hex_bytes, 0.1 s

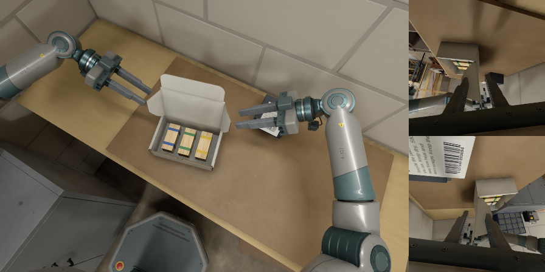R 108 604 290, -85 52 11, -27 -25 -93, 43. L -208 605 377, 78 52 -34, 24 25 94, 42. Base. Camera 764, -1 93 36, 100 1 0

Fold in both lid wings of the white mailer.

7FD8087FF800800800AA37FB7FA7FF800800800AB9800800800
